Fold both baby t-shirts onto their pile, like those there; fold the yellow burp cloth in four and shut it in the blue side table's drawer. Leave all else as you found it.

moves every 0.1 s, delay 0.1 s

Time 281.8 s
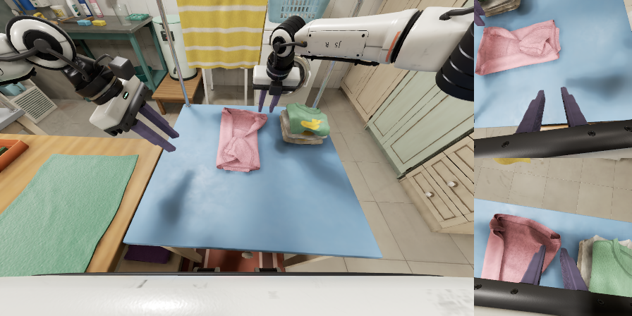C551 R526590382497594534600504497031e575514302 L455580328538592512499514401035e375521268 E500552

R504517504498504503500
R504515504499504503500
R503516503499504503500
R504515503498504503500
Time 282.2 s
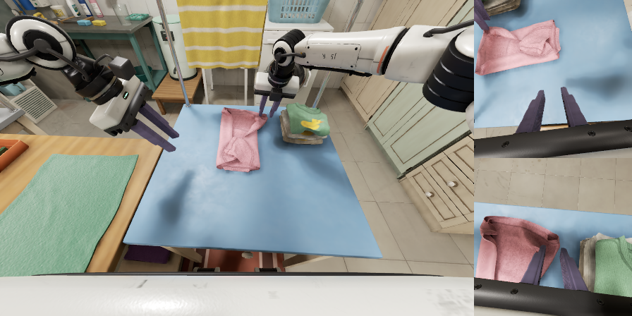C551 R528597384496595532599508491031e575519303 L455580328538592512499514401035e375521268 E500552

R502513502
R500510501
R500509500
R500508500500500500495
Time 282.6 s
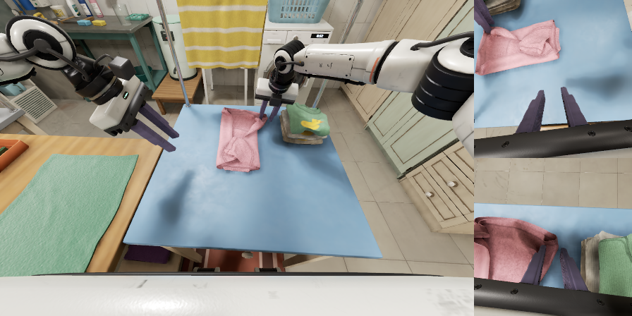C551 R529603384494595531599510488031e575523304 L455580328538592512499514401035e375521268 E500552

R500505500
R499504500500500500491
R497504501
R496503500500499501495
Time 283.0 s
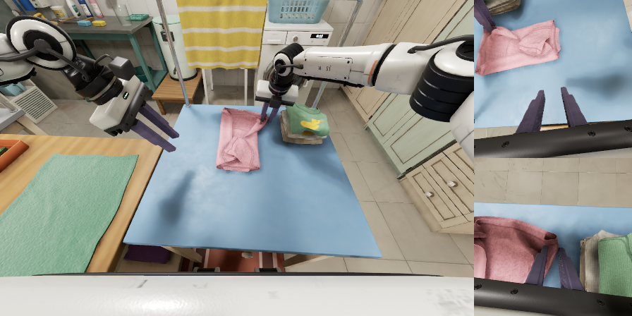C551 R529604385495595531599509487022e575523304 L455580328538592512499514401035e374521268 E500552

R495503501
R496503500500500501495
R495503500
R497503500500500500493
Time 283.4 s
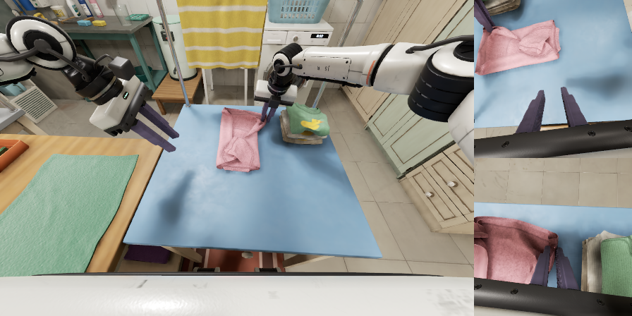C551 R528604385495595531599510487013e574524304 L455580328538592512499514401035e375521268 E500552

R496503500500500501493
R499503500500500500495
hold
hold
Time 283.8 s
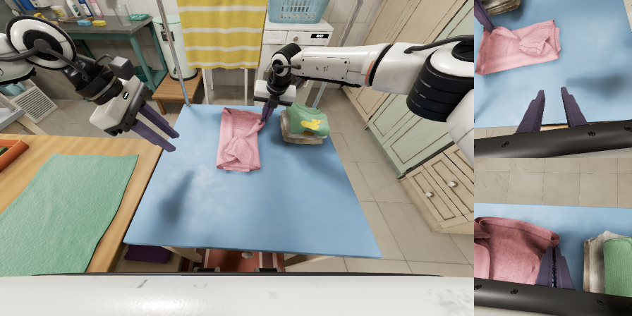C551 R527603385495595531599510488003e574524304 L455580328538592512499514401035e375521268 E500552

hold
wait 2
R498498501500499500500
R496493502501499499500
R494490503503499499500
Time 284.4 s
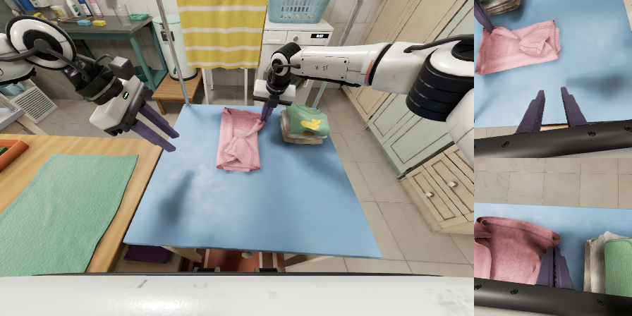C551 R527603385494595532599510488002e573523304 L455580328538592512499514401035e375521268 E500552

R493488503503499499500
R492489505502499499500
R490490506502498499500
R489492506503498499500
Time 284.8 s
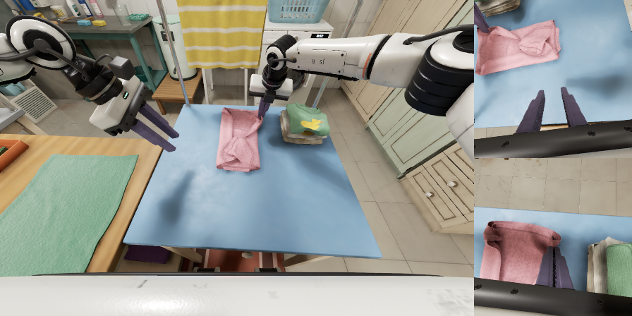C551 R523598387495594535599508490002e571521304 L455580328538592512499514401035e375521268 E500552

R488493506503499499500
R488495506502499499500
R488497506502499499500
R488500506503499499500
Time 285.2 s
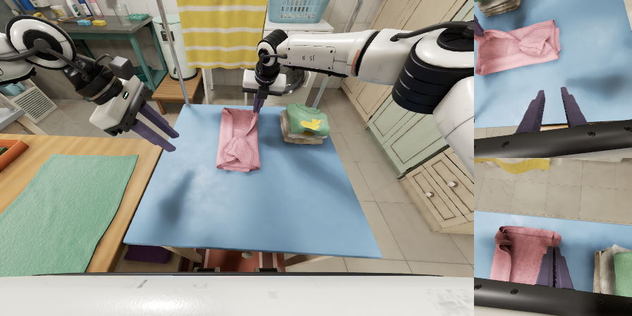C551 R518595389496592538599507493002e566521304 L455580328538592512499514401035e375521268 E500552

R487501506503498499500
R489503506502498498500
R489505505502499498500
R491506505503499499500
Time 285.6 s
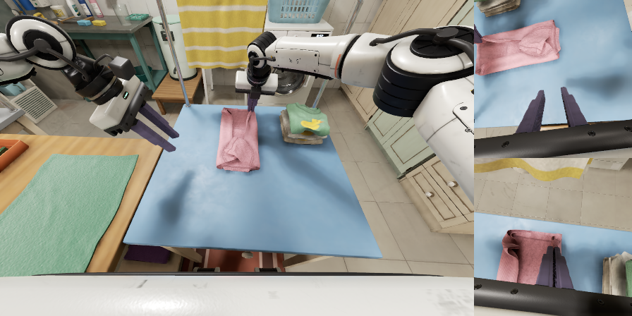C551 R513596392498591541600505495002e560522305 L455580328538592512499514401035e375521268 E500552

R492507504503499499500
R494508503502498499500
R495509503502498499500
hold
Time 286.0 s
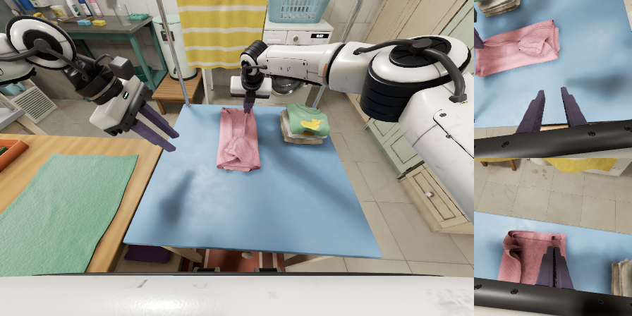C551 R510599393498589545600503497002e556525305 L455580328538592512499514401035e375521268 E500552

R499502500
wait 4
R499500500500500500510
R498501500500500500511
R498502500
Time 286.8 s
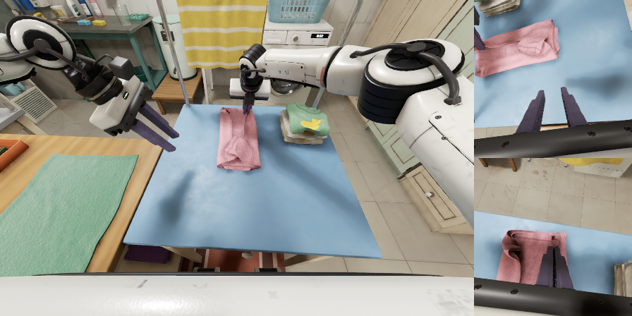C551 R509600394498589545600503498002e555525305 L455580328538592512499514401035e375521268 E500552

R498501500500500500510
R497501500
R497501500500500500504
R497501500
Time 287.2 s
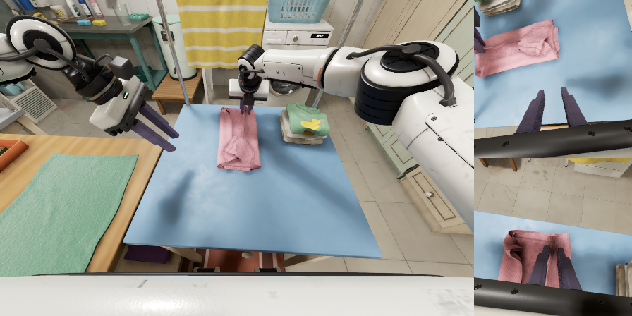C551 R508601394498589545600503498018e554526305 L455580328538592512499514401035e375521268 E500552

R497500501
R495500500
R494500500
R494500500
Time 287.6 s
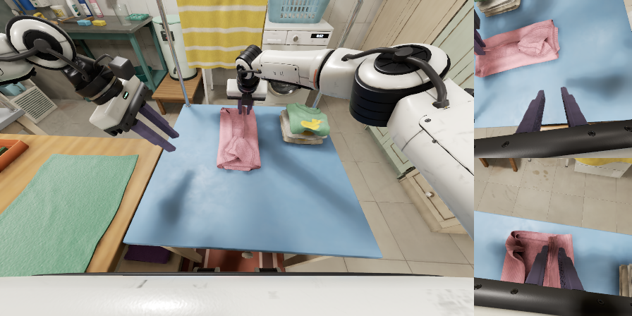C551 R506601394498589545600503497022e552527305 L455580328538592512499514401035e375521268 E500552

R494498500
R496491498
R499483496
R501480494
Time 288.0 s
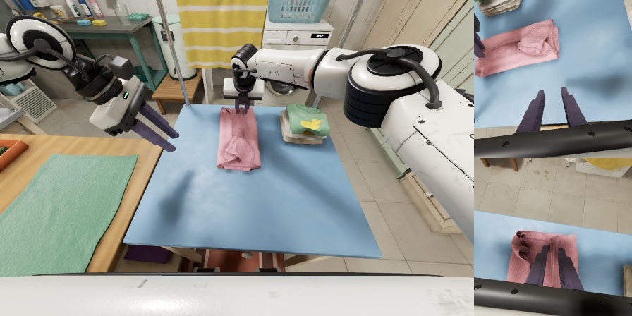C551 R504599393498589545600503498022e551526305 L455580328538592512499514401035e375521268 E500552

R501481493500499500500
R502485487499495499500
R505490480498490499503
R506492477497487499500e528482496
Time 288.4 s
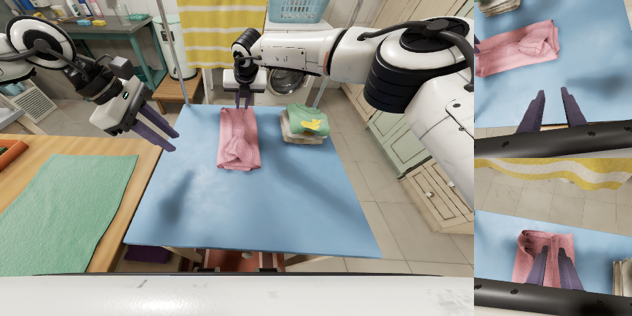C551 R504591389497589545600503501022e556519304 L455580328538592512499514401035e375521268 E500552

R505492476497486498505e525484495
R505491476497486498500
R505491477496487498500
R506492477496487498500
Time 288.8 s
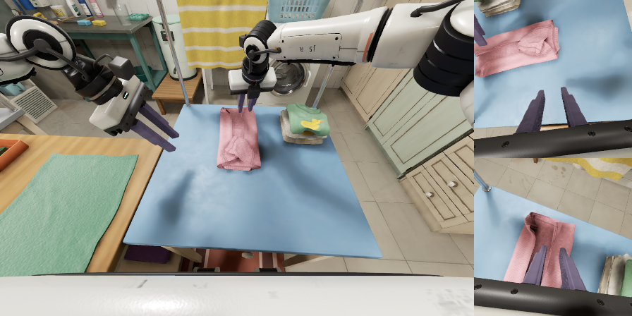C551 R507587379490591541598501522027e568512302 L455580328538592512499514401035e375521268 E500552

R505493476497487499503
R505493477497487499500
R505495478497487498500
R504498478499486498500
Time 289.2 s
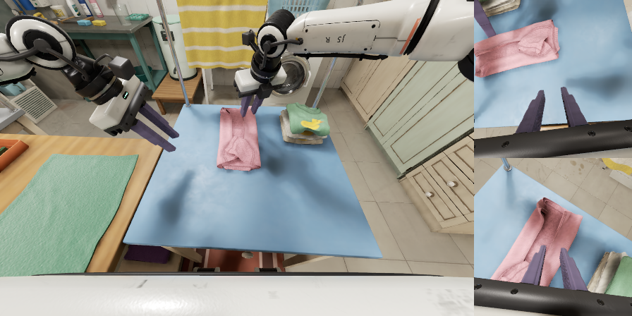C551 R509584369485593534591500541030e578510300 L455580328538592512499514401035e375521268 E500552

R503501478500486499500 L501501500
R503503479501486499500 L508502499500500501500e504495505
R502505480501485499503 L516505498500500501503
R502505480501485499500 L519505498
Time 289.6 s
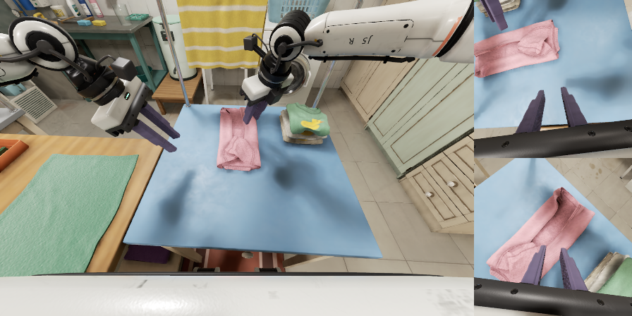C551 R511584359480593531580497560030e586509297 L456580328538592512499514401035e375520269 E500552

R502505480501486499504 L519506498
R502505479501486498500 L519506498
R502506479501485498500 L519506498500500501500
R502505480501485499500 L519505498
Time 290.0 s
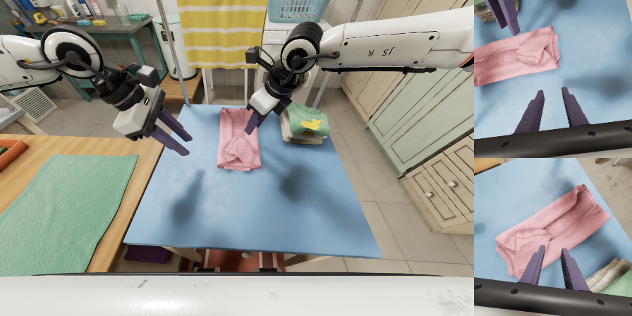C551 R512586350476593528565494576034e592510295 L465583327537592512499514401038e379520274 E500552

R502505480501486499500 L519505498
R502505480501486499500e511501494 L518506498
R502505480501485499503e512500493 L518507498
R503505480502485499500 L518507499500500500500
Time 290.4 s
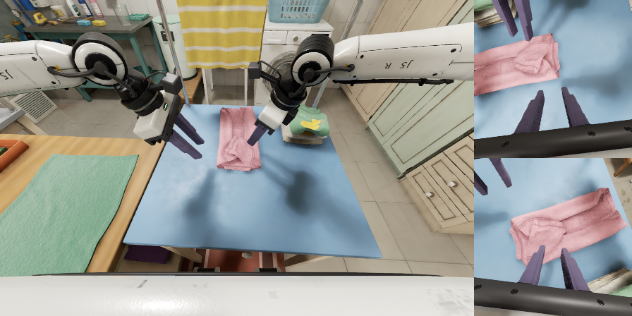C551 R513589341471593524546491588034e598511292 L473585326536592512499514401038e384519280 E500552

R503505480501486499504 L517508499500500501500e512497511
R502505479501486499500 L516508498e512496510
R502505479501485499500 L515508499
R502505480501485498500 L515509499500500501500
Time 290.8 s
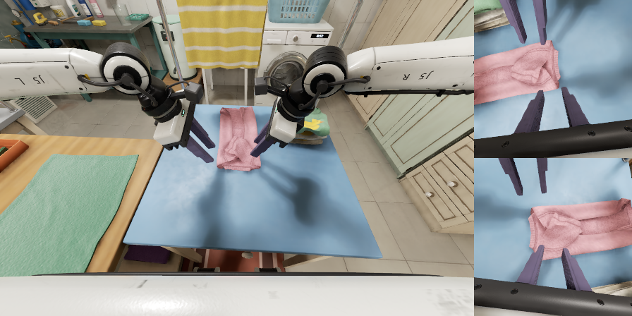C551 R514591331468593519524488596038e603513290 L481589325536593512498514401038e390518285 E500552

R502505481501487498500 L515509499
R501503488501492500500 L509505499
hold
hold
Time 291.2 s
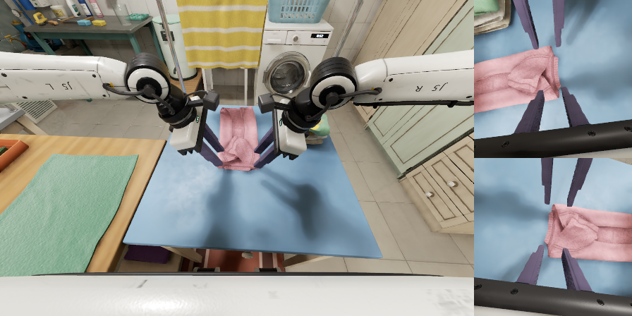C551 R515593324466593515506486599038e606514288 L487592325535593512498513401038e394519289 E500552

hold
R500508501 L501508501
R500516503 L501516502
R499519503 L501519503
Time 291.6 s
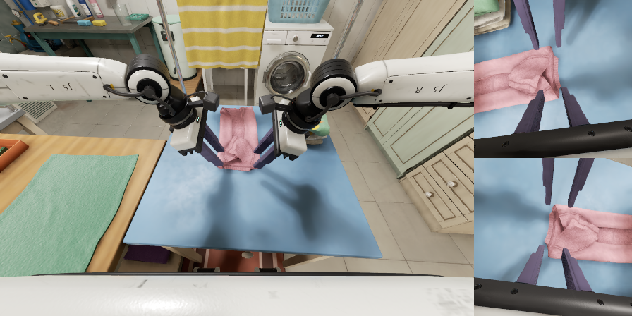C551 R515594324466593515506486599038e606515288 L487594325535593512498514401038e395519289 E500552

R499517503 L501517502
R499513501 L501514501
R500509500 L500510500
R500508500 L500508500
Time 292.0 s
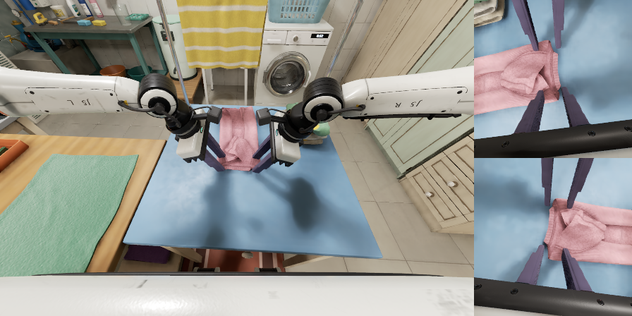C551 R514601325466593515506486599038e605519290 L487601326535593512498513401038e396523290 E500552

R500507500500500500495 L500507500500500500495
R500505501
R500505502500500499490 L500504501500500500490
L500504503
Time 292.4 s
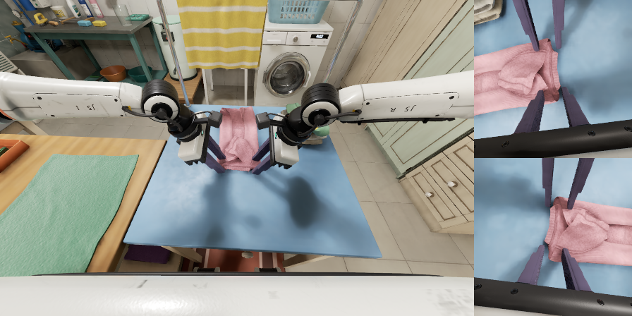C551 R514603325466593514505487599033e605520291 L487603326535593512498513401036e396524291 E500552

R500504506501501500493 L500503505500499500493
hold
R500504504501500500494 L500503504501500500495
R500504505
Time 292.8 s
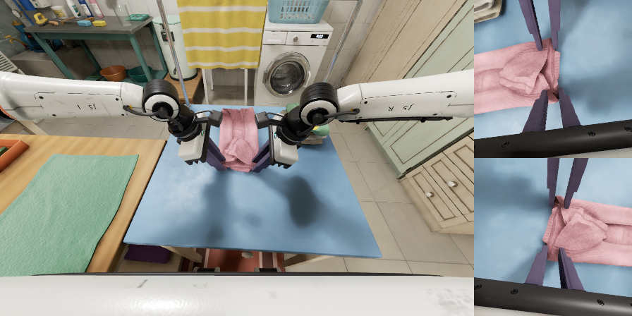C551 R514603325467593514506487599022e604520291 L487603326535593511499513401022e396524291 E500552

R500504504500500500496 L500502503500500500496
hold
R500503502500500500493 L500502502500500500493
R501503502500500500493 L500502502500500500493
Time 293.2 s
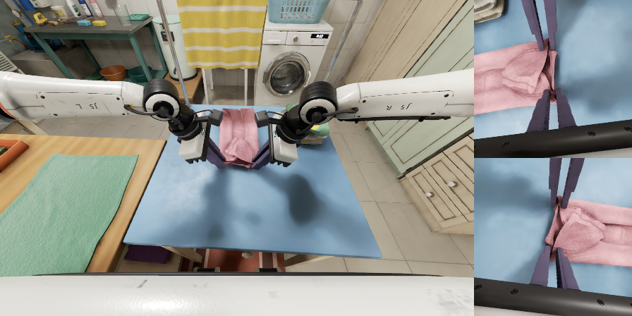C551 R514603327466593514506487599013e604520291 L487603327535593512498513401014e396524291 E500552

R501504501 L500503501
hold
hold
hold
R501501494498500499500e498494500 L499500495498500502500
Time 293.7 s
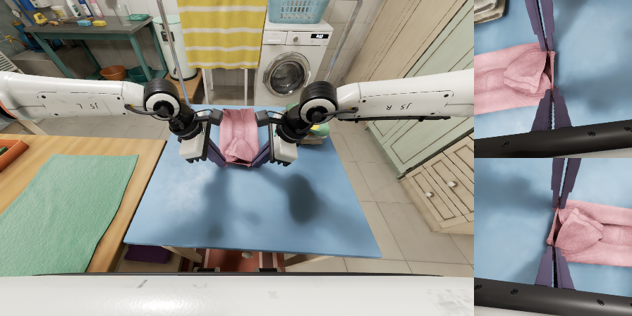C551 R514603327466593515506486599004e604520291 L487603328535593512499514401006e396525291 E500552

R501498488496500498500e498493500 L499497489497501503500
R500497484 L500496484497501501500
R499496481 L501496481499500500500
R500497480 L500497480e496493496
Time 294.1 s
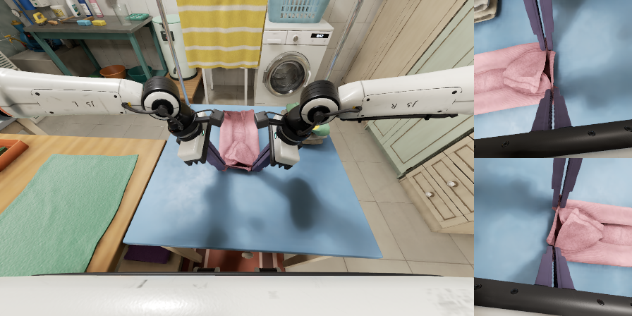C551 R514602322468594512505490599004e604518290 L487602322533594509498510401005e396523291 E500552

R501499480 L500499480
R501499480 L500499480
R501499480 L501499479
R501499479 L501499480
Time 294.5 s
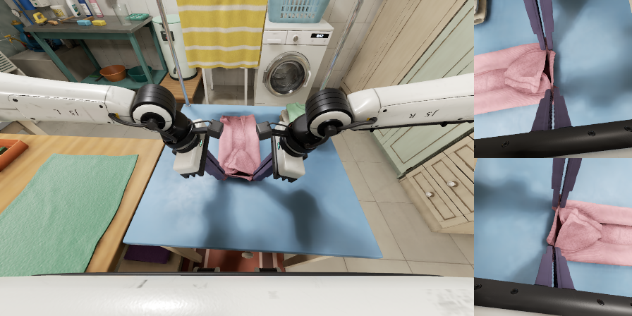C551 R515601313468594512505489599004e606517288 L487601313533594509498511401005e394521289 E500552

R501500479 L501500480
R500500479e501495498 L500500480
R500499479 L500499479
R500499479 L501499479
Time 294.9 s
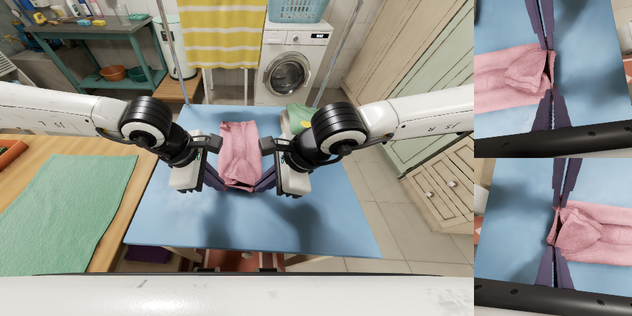C551 R515601303468594512506489599004e608516287 L488601304533594510498511401005e393521288 E500552

R501500481 L501500481
R501500489 L500500489
R500500496 L500500496
hold
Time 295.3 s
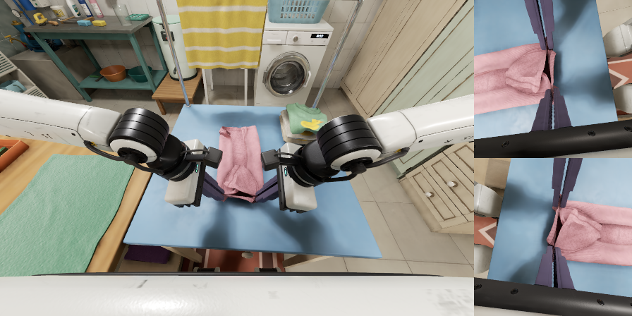C551 R515601297468594512506489599004e609515286 L488601298533594509498511401005e393520288 E500552

L500500500
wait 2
R500491503499500500500 L500491503499500500500
R500482506 L500482506498500500500e500488497
R500479509498500500500 L500479509
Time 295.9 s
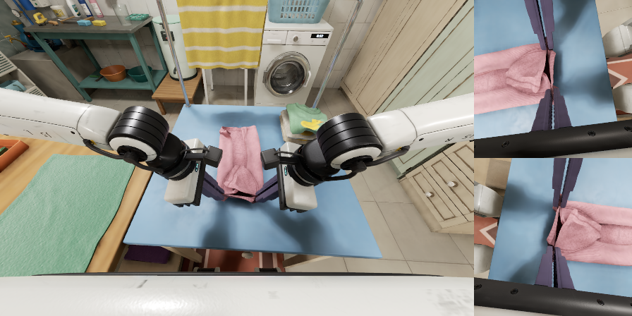C551 R515600297468594511505490599004e609515286 L488599298533594509498510401005e393520287 E500552

R500480510498499500500 L500479510499501500500
R500480512499499500500 L500480512498501500500
R500480514499500500500 L500481513498500500500
R499482516498500500500 L500482515498500500500
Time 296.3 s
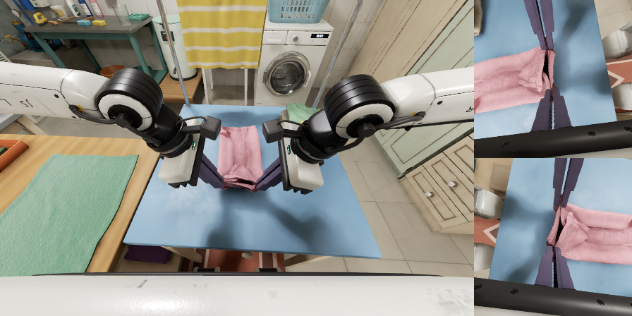C551 R515590302468594509505492600004e610511284 L488590303533594506497507400005e392515286 E500552

R499483517e495493501 L500483517
R500484518499500500500e496492500 L500484518499500500500
R500485519498500500500 L500485519499500501500
R500487521 L500486521499500500500
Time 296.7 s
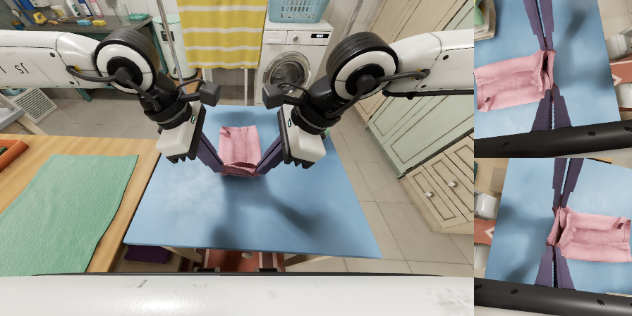C551 R515582309468594506505495600004e608508284 L488582310533594504497505400005e394513286 E500552

R500489522499500500500 L500488522498500500500
R499491522499500500500 L500490522
R500492523499499500500 L500492522499501500500
R500494524498499500500 L499494524499501500500
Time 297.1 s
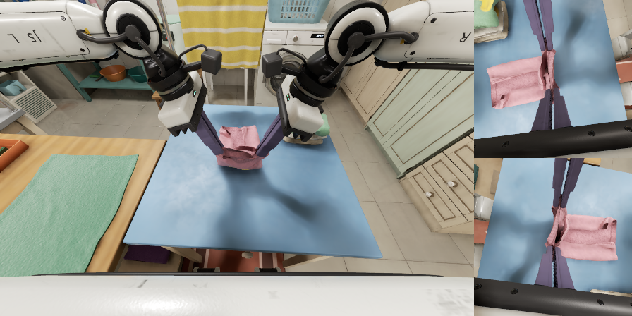C551 R515577319467594504504497600004e605508286 L488576320533594501497502400005e397512289 E500552

R500495524 L500495524499500500500e511497506
R499497524499500500500 L500497524499500500500
R500499524499500500500 L500499524499500500500
R499501525499500500500 L499501525499500500500
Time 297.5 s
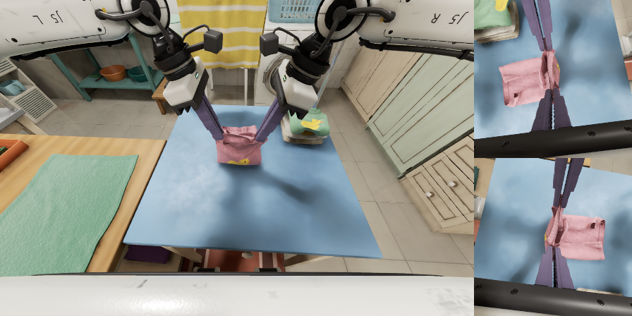C551 R515575330467595501503500600004e601509290 L488574330533594499496500400005e401512292 E500552

R500503525499500500500 L500503525499500500500
R500505524499500500500 L500505523499500500500
R500507523499500500500 L500506523499500501500
R499509523499500500500 L499508523499500501500
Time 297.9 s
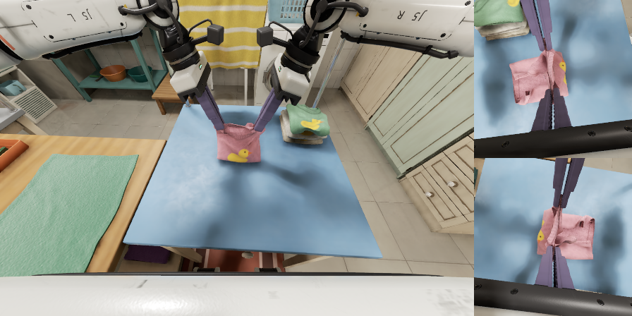C551 R514576340467594498503503600004e595512294 L487575341533594496496498400005e407515295 E500552

R500510522499500500500e485505508 L500510522499500500500
R500512521499500500500 L500512520499500500500
R499513520499500500500 L500513519499500500500
R499515518499500500500 L500515519499500500500
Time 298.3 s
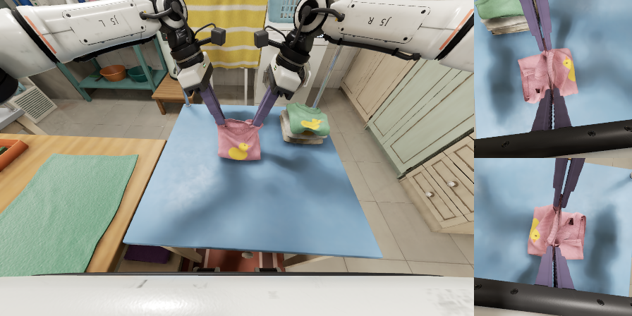C551 R514580350467594496502505600004e588515298 L487579351532594494495495400005e415518299 E500552

R500516517499500500500 L500516518499500500500
R500517516499500500500 L500517516499500500500
R500518514499500500500 L500518514499500500500
R500519513499500500500 L500519512499500501500
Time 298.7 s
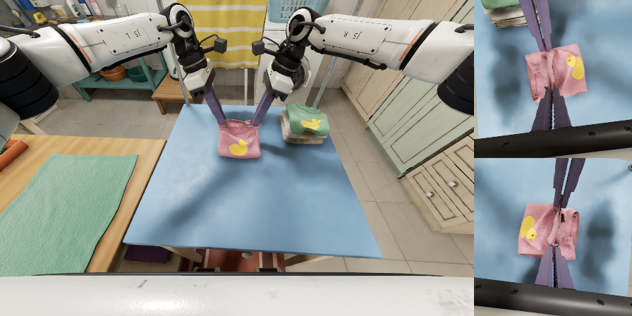C551 R514587358467594493502508600004e581521302 L487586359533594491495493400005e423523302 E500552

R500519511499500500500 L499519511499500501500
R500520509499500500500 L499520509499500500500
R500519507 L500519507499500500500
R500512504 L500512504
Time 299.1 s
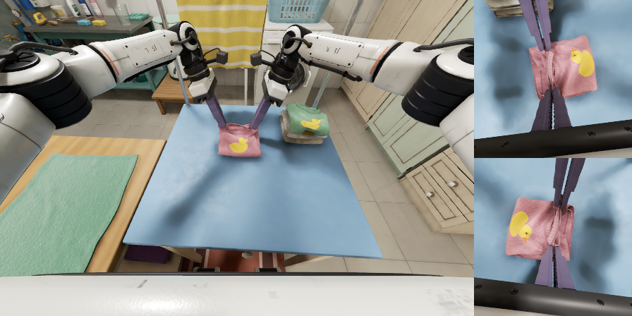C551 R514596363467594491502510599004e574527304 L487595363532594489495490401005e430529304 E500552

hold
L500500501
hold
hold
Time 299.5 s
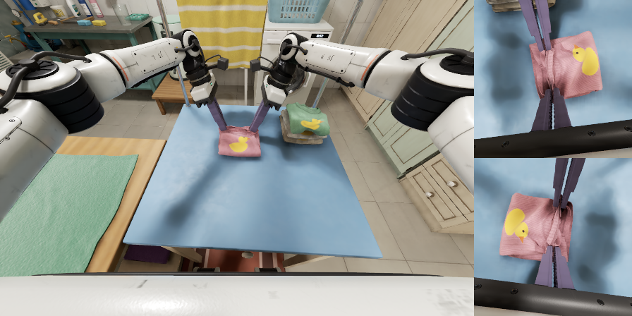C551 R514599364467594491502510599004e573529305 L487598364532594488495490401005e433531304 E500552

hold
hold
R500501503 L500501503
R500501505499500500504 L500503505500500500504
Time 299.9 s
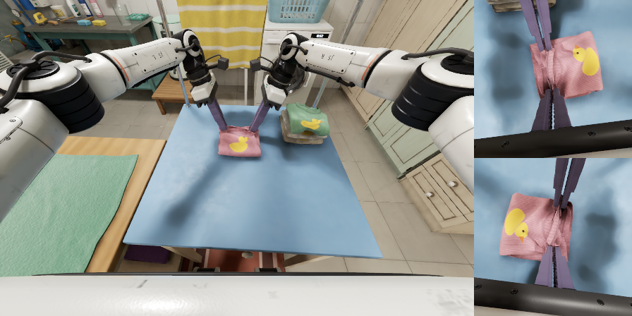C551 R514599364467594492502510600004e573529304 L487598365532594489495490401005e433531304 E500552

R500502504 L500503504
R500502503500500500510 L500502503500500500509
R500501504 L500501503
R500501504501500500505 L501501503501500500505
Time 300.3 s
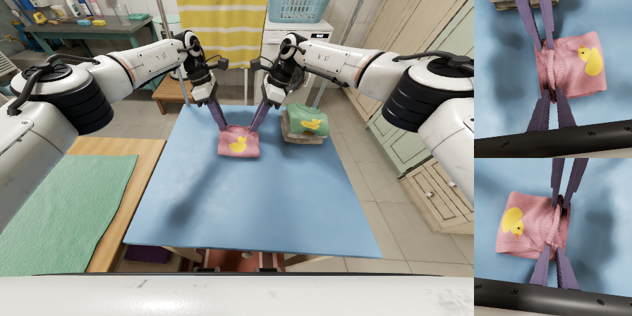C551 R514599366467594491502511599014e570530305 L487599366532594489495490401014e436532305 E500552

R500501504503500499500 L500501504503500500500
R500500504506501499505 L500501505505499500505
R500499505507501500500 L500500505507499500500
R501500505506501500500 L500499505506499500500
